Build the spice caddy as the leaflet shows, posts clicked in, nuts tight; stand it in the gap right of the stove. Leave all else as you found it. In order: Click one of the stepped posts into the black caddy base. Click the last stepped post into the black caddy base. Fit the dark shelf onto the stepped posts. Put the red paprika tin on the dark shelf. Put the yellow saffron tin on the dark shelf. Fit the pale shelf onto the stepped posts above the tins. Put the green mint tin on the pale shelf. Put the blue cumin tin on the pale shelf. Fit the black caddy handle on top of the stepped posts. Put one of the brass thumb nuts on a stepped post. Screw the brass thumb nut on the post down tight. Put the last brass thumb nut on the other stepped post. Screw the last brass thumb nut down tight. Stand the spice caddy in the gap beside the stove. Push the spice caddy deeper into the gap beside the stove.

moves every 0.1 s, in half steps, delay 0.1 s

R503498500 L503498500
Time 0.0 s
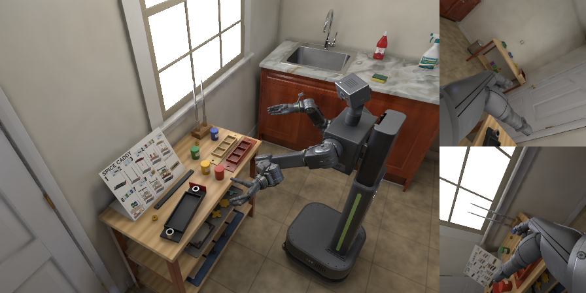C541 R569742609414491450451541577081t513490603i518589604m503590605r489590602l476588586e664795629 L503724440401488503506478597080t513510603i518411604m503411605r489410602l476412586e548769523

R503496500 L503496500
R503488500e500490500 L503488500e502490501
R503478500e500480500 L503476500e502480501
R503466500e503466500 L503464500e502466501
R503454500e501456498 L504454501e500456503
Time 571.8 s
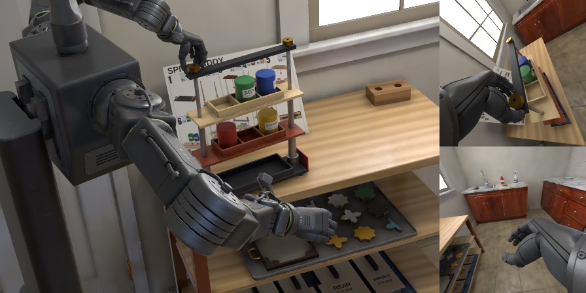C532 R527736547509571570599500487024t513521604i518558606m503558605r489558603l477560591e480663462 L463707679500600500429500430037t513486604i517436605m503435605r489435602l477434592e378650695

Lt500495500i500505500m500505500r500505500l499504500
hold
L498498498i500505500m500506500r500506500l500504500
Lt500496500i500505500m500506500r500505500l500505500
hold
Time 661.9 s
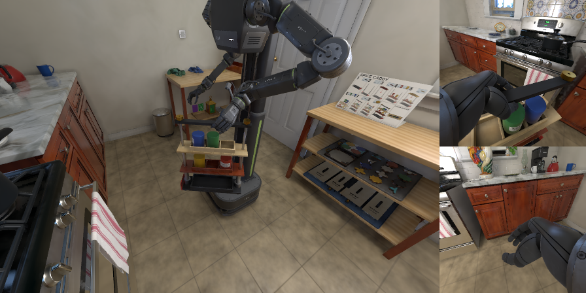C537 R450613541495571430400499507024t513521604i518558606m503558605r489558603l477560591e523531585 L494583402430571509512499599003t509467601i516443605m503459602r490453602l477429592e580517388

B513486507
L514490498499500506500
Lt510464473l500501500 B500501500
B500500501
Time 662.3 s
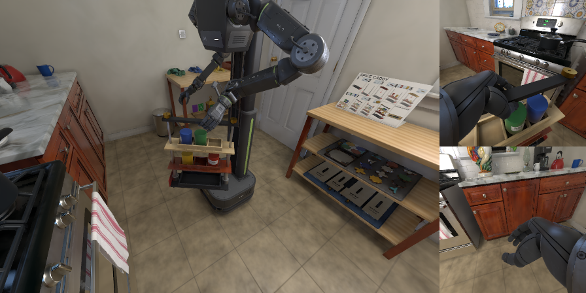C537 R436615542498571430400501504024t513521604i518558606m503558605r489558603l477560591e512531587 L482583405430571507510500600002t510466601i516444604m503459602r490453602l477429592e574517391

B501498502
L491490505 B503497502
B505496501
B505495502
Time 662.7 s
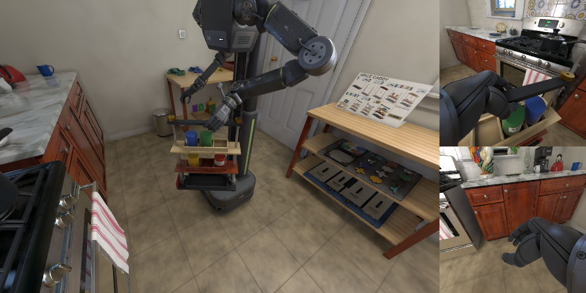C537 R438614541497571430400500504024t513521604i518558606m503558605r489558603l477560591e510531587 L486583404430571507510500600003t508467601i515443605m503459602r490453602l476430592e574517392

B505494503
B505494503
B505494503
B506494503
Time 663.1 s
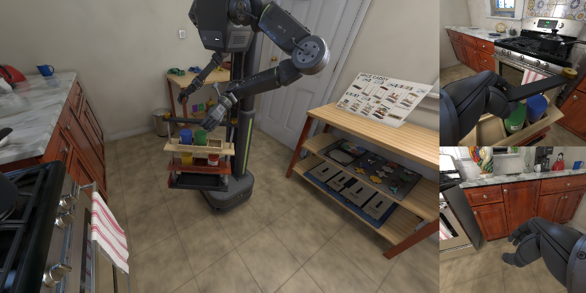C537 R434614541498571430400500503024t513521604i518558606m503558605r489558603l477560591e507531588 L482583404429570507509500600002t510466601i516444604m503459602r490453602l477430592e571517393

B507494504
B507493504
B507492504
B507492504
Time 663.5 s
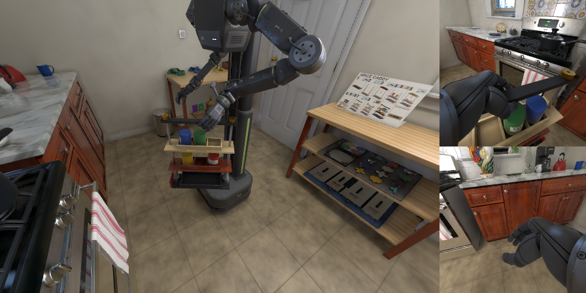C537 R429614541499571430400500502024t513521604i518558606m503558605r489558603l477560591e500531589 L479583405430571506508499600002t510466601i516444604m503459602r490453602l477430592e568517395

B508493504
B508493504
B507492504
B507492504
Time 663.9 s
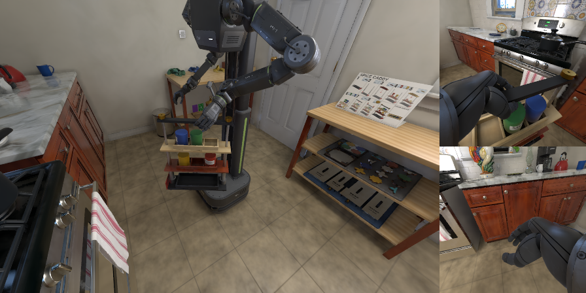C537 R424614541499571430400500501024t513521604i518558606m503558605r489558603l477560591e496531589 L476583405429571505507500600002t509466601i516444604m503459602r490453602l477430592e565517396

B507493504
B507493504
B506493503
B506494503
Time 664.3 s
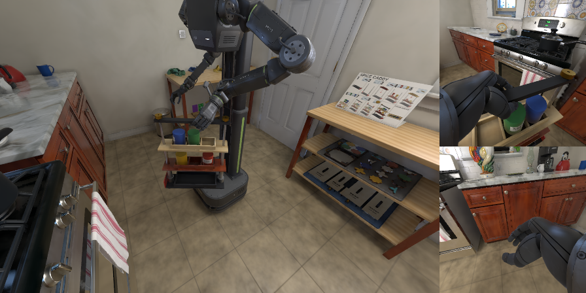C537 R419614541500571430400500499024t513521604i518558606m503558605r489558603l477560591e491531590 L473583406429571504505500600002t510466601i516444604m503459602r490453602l477430592e562517398

B506494503
B505495503
B504495503
B504496502
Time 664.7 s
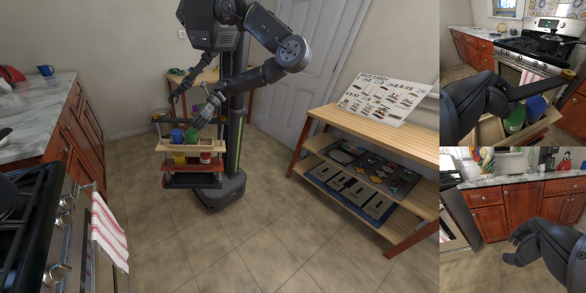C537 R416614541501571430400500498024t513521604i518558606m503558605r489558603l477560591e486531591 L470583406429571503504500600002t510466601i516444604m503459602r490453602l477430592e560517399

B504497502
B503498501
B502498501
hold
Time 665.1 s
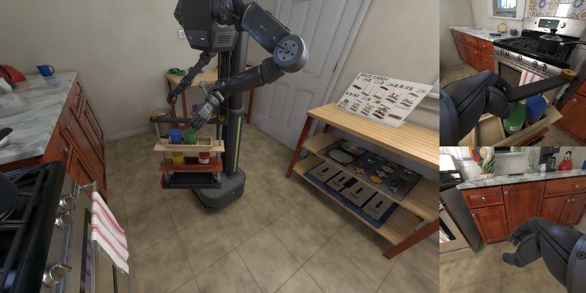C537 R413614541501571430400500498024t513521604i518558606m503558605r489558603l477560591e484531591 L469583406429571503504500600002t510466601i516444604m503459602r490453602l477430592e558517399

hold
B500499500
hold
hold
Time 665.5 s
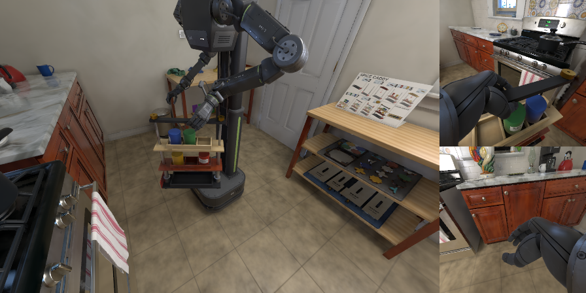C537 R413614541501571430400500498024t513521604i518558606m503558605r489558603l477560591e483531591 L468583406429571503504500600002t510466601i516444604m503459602r490453602l477430592e558517400

B501499501
hold
B502499501
B502498501
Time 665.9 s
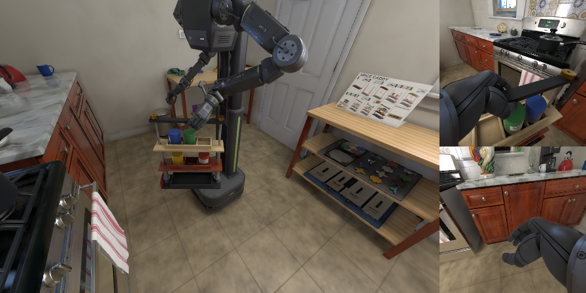C537 R412614541502571430400500498024t513521604i518558606m503558605r489558603l477560591e483531591 L468583406429571503504500600002t510466601i516444604m503459602r490453602l477430592e558517400

hold
B502498501
B503498501
B503497501
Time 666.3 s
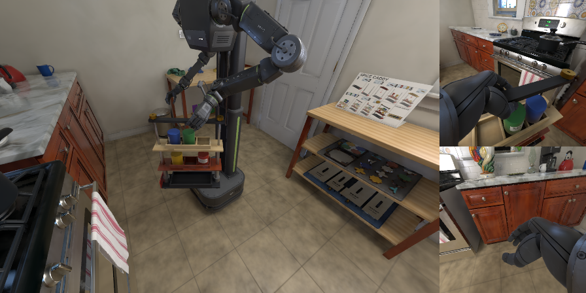C537 R411614541502571430400500497024t513521604i518558606m503558605r489558603l477560591e481531591 L467583407429571503503500600002t510466601i516444604m503459602r490453602l477430592e557517400

B502497501
B502497502
B503497502
B503497502
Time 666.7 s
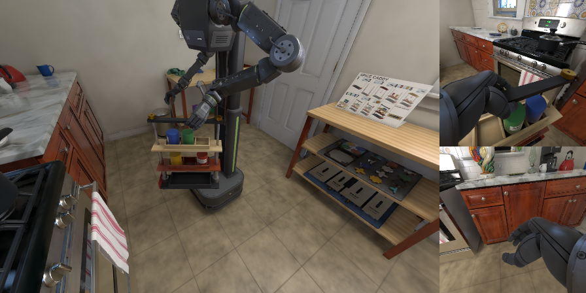C537 R409614541502571430400500497024t513521604i518558606m503558605r489558603l477560591e479531592 L466583407429571502503500600002t510466601i516444604m503459602r490453602l477430592e555517401

B503497502
B504496502
B504496502
B503496502
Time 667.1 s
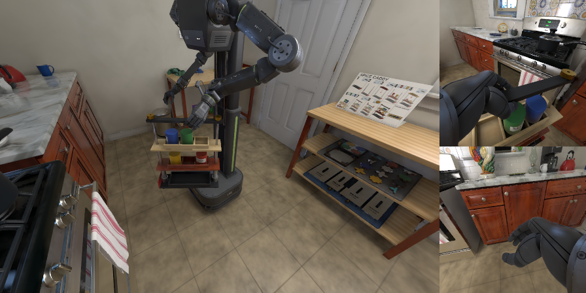C537 R407614541502571430400500496024t513521604i518558606m503558605r489558603l477560591e477531592 L465583407429571502502500600002t510466601i516444604m503459602r490453602l477430592e554517402

B503496502
B504496502
B504497502
B504496502
